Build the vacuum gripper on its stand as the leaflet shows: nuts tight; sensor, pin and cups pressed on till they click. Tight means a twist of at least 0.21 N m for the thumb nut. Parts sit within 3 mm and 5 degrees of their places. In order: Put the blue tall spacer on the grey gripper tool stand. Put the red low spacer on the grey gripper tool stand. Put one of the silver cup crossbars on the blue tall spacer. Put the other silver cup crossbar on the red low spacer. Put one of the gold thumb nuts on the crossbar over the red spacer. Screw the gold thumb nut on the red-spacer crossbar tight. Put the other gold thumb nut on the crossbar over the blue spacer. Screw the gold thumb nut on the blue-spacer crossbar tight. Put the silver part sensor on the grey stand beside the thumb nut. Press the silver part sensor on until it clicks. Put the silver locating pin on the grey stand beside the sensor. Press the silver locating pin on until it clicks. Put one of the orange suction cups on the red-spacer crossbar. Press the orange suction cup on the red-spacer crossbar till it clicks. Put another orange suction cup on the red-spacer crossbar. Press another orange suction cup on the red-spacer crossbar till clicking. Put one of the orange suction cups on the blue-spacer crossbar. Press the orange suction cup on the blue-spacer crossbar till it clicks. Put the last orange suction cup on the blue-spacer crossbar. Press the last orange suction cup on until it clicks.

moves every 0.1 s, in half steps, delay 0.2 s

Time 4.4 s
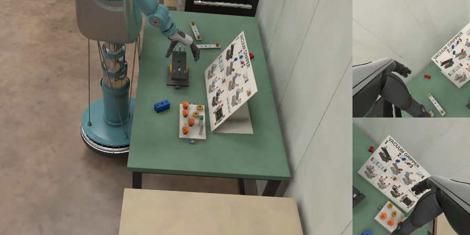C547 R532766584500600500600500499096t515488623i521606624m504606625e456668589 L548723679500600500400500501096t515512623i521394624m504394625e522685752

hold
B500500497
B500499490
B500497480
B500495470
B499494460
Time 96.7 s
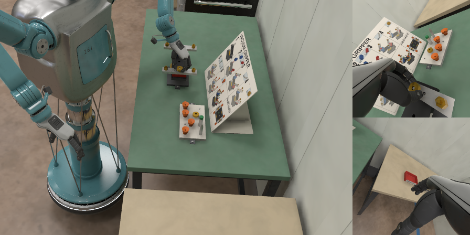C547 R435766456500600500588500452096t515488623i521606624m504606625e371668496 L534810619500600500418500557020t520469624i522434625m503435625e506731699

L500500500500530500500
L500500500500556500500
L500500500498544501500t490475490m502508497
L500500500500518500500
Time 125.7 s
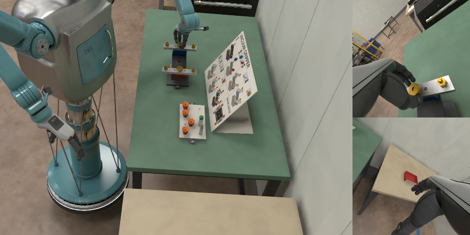C547 R435766456500600500588500452096t515488623i521606624m504606625e371668496 L535804659501600500547500412036t515478624i521428625m504428626e513729691

L499500503500382500500e483498522
L499500503500382500500
L500500500500380500500
L498500501500380500500
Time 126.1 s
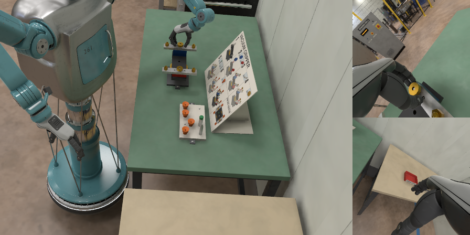C547 R435766456500600500588500452096t515488623i521606624m504606625e371668496 L535804659500600500598500480036t515478624i521428625m504428626e511730693

L498500501499382498500
L497500502499382498500
L497500502497382499500
L497500499497380499500e409490554
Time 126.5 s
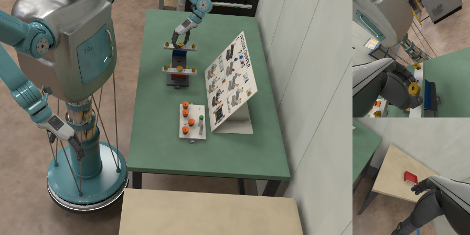C547 R435766456500600500588500452096t515488623i521606624m504606625e371668496 L535804659500600501578499563036t515478624i521428625m504428626e501729703

L497500499499386498500e408492549
L496500498499396498500
L498498497499408498500e434484525
L496500498499440498500
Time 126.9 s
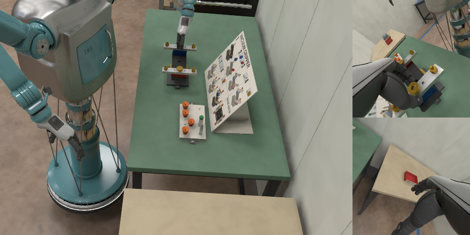C547 R435766456500600500588500452096t515488623i521606624m504606625e371669496 L535805659499600501503499600036t515478624i521428625m504428626e483727714

L498498497499476498500
hold
L500500500500500500500
hold
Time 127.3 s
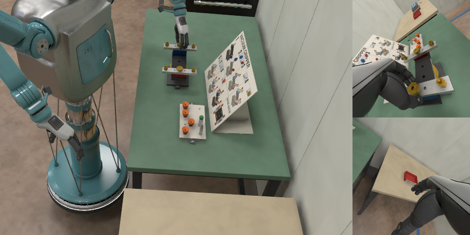C547 R435766456500600500588500452096t515488623i521606624m504606625e371668496 L534804659500600500459500591036t515478624i521428625m504428626e474725717

Lt500499500i500502500m500503499
Lt500496500i500505500m500506499
Li500505500
Lt500496500i500505500m500504500
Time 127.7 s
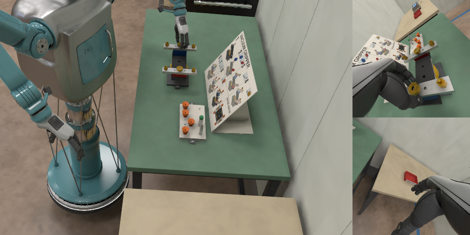C547 R435766456500600500588500452096t515488623i521606624m504606625e371668496 L534804659500600500458500591034t515478624i521429625m504429625e474725717

L500498500500502500500t500499500i500501500m500499500
L500498500500506500500t501492498i500506498m500502499
L500500500500514500500t501484495i499511496m500505498
L500502500500546500500t502482495i499512496m500506498
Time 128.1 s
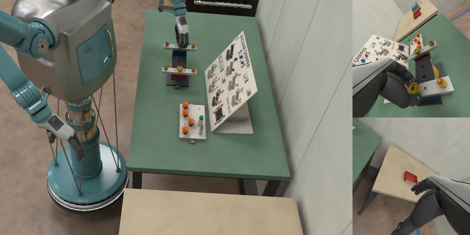C547 R435766456500600500588500452096t515488623i521606624m504606625e371668496 L535804659500600500459500591027t515474624i521432626m504433625e474725717

L501500502500586500500t501486496i499510497
L501500502500610500500t501485496i500512497m500506499
L503500501500618500500t501483495i500514496m501507498
L502500499500620500500t501484495i500513496m501506498
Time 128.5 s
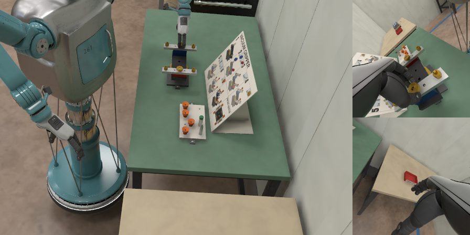C547 R435766456500600500588500452096t515488623i521606624m504606625e371668496 L534804659500600500491500600022t516471623i521434625m504433624e480726715

L502500499500620500500i499512497
L502500499502620499500t501486496i499510497
L502500499502622499500t500487497i499509498m500504499e568502442
L502500499503622501500t500488497
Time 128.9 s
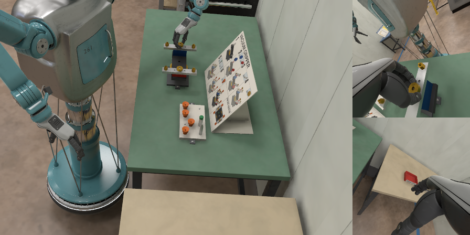C547 R435766456500600500588500452096t515488623i521606624m504606625e371668496 L535804659500600499577500563022t516471623i522434625m504434625e498729705

L502500499503620501500t500489497i499508498m500503499
L499502498502620499500t500491498i499507498
L499502498501620497500t499492498i499506498m500503499
L499500498501622497500t499493498m500502499
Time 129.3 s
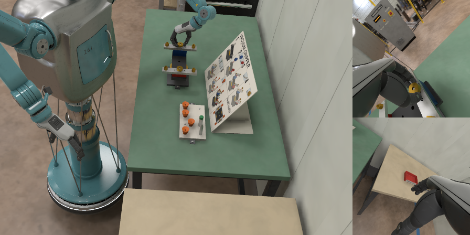C547 R435766456500600500588500452096t515488623i521606624m504606625e371668496 L535804659499600499598500481023t516472624i521434625m504434625e510730694

L499500498502622499500i500505499e507492491
L499502498502620499500
L499502498500620500500t499490498i500506499
L499500498499622498500t499489497i500507498m500503499
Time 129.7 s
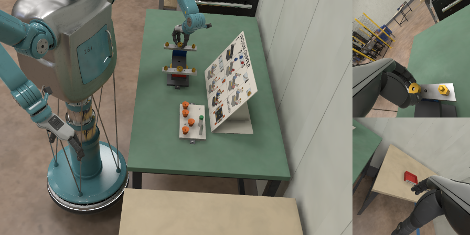C547 R435766456500600500588500452096t515488623i521606624m504606625e371668496 L535804659500600500557500418024t516473624i521434625m504434625e513729690

L497500499499622498500
L497502499499620498500
L497502499497620499500t499490498
L496500500497622499500
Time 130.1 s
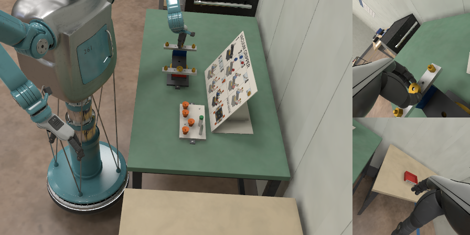C547 R435766456500600500588500452096t515488623i521606624m504606625e371668496 L535804658499600500464500407023t515472624i522435625m504435625e508729696

L496500500497622499500e372504578
L496502500499622498500
L496502500499622498500t499492498i499505499m501502500e376494549
L496500500497610499500
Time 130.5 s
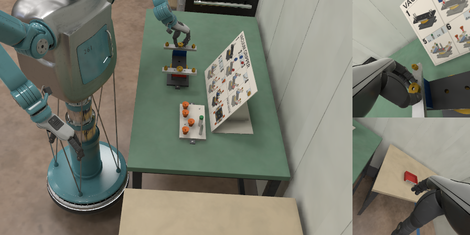C547 R435766456500600500588500452096t515488623i521606624m504606625e371668496 L535805658499600500405499468023t515472624i522434625m504435624e488729712

L497500502497592499500t499493498
L497502502497580499500t499494498
L498500501496558498500t499495499
L499500503496528498500
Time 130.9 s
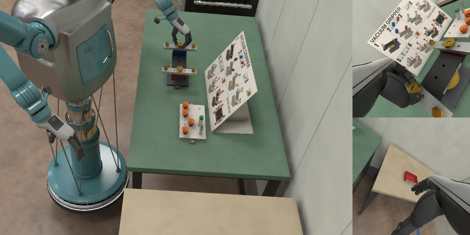C547 R435766456500600500588500452096t515488623i521606624m504606625e371668496 L534805658499600502409498541023t515471624i521433625m504434625e471726718

Lt500493499m500503499
L500500500t500493498
hold
Lt500497499i500503499m500501499
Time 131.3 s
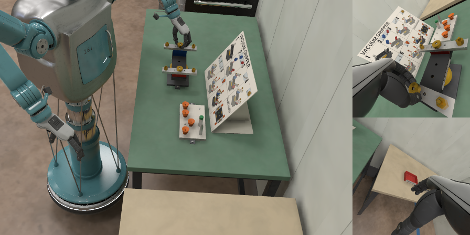C547 R435766456500600500588500452096t515488623i521606624m504606625e371668496 L535804658500600500418500557023t515472624i521434625m504434625e471722718

Lt500500501i500499500m501500500
L498500501500498500500t500501500m500499500
L498500501500492500500t500501500i500498500m500498500
L497502499500472500500t500502500i500498500m500497500
L499502498501446502500t500503500i500497500m500497500e495536503
L501500497500426500500t500504500i500496500m500496500
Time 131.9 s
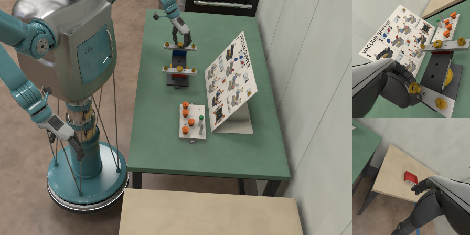C547 R435766456500600500588500452096t515488623i521606624m504606625e371668496 L534805659500600500415500553027t515473624i521431625m504432625e470722718

L503498498499410498500
L503498498499394498500i500499500
L503498498500384500500t500501500
L502500499500382500500t500501500
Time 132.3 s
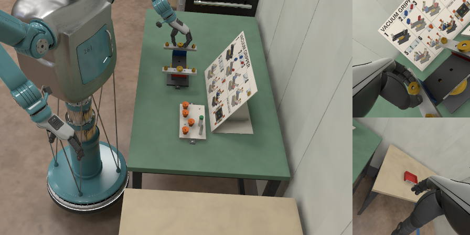C547 R435766456500600500588500452096t515488623i521606624m504606625e371668496 L534805658499600500400499509034t515477624i521428625m504428625e473729718

L502500499503382501500
L502500499503382501500
L499502498501382502500
L499502498501382502500
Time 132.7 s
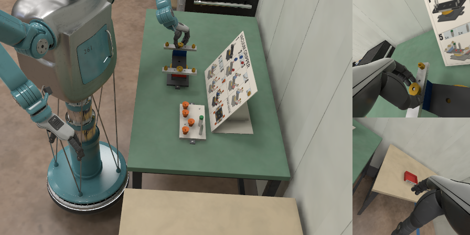C547 R435766456500600500588500452096t515488623i521606624m504606625e371668496 L535804658501600499435500424036t515478624i521428625m504427625e497729706

L499500498499382503500e549494446
L499502498499382503500
L499500498499382503500
L499502498499382503500
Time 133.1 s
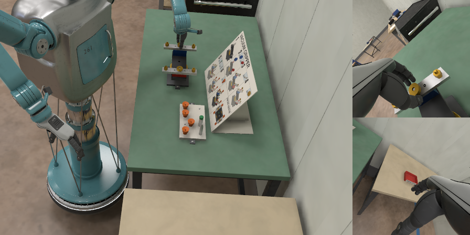C547 R435766456500600500588500452096t515488623i521606624m504606625e371668496 L535804659501600500515500401036t515478624i521428625m504427625e511729693

L500500500498382501500
L498500501500384500500
L499500503500384500500
L501500502500384500500
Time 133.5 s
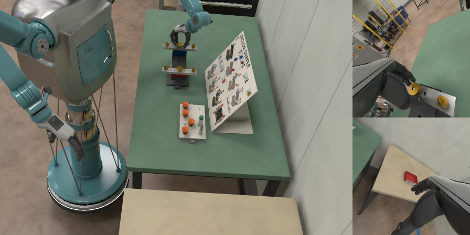C547 R435766456500600500588500452096t515488623i521606624m504606625e371668496 L535804659500600500585500448036t515478624i521428625m504427625e513730691

L501500502500384500500
L498500501500384500500
L497500502499384498500
L498500501499384498500
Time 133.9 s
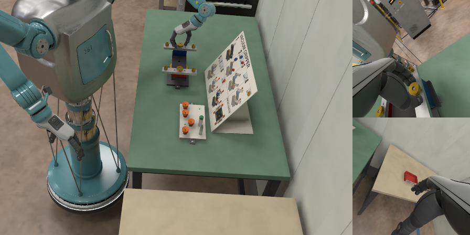C547 R435766456500600500588500452096t515488623i521606624m504606625e371668496 L535804659500600501595500530036t515478624i521428625m504427625e508730697

L498500501499382498500
L497500499499382498500
L497500499499384498500e408486549
L497500499499384498500
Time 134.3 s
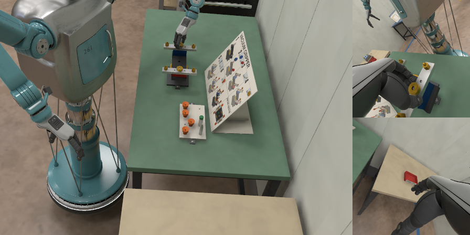C547 R435766456500600500588500452096t515488623i521606624m504606625e371668496 L535805659500600501539499592036t515478624i521428625m504427625e494728708

L496498498497414499500
L496496498496460498500
hold
hold
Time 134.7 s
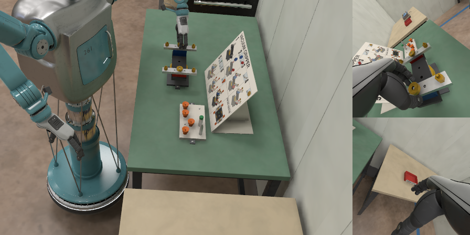C547 R435766456500600500588500452096t515488623i521606624m504606625e371669497 L534804659499600500470500596036t515478624i521428625m504427625e477725716

Li500501500
L499502498t500495500i500506500m500506500
Lt500490500i500510500m500511500
Lt500493499i499504499m500502499
L500500500500502500500t501484496i499510497m500504498
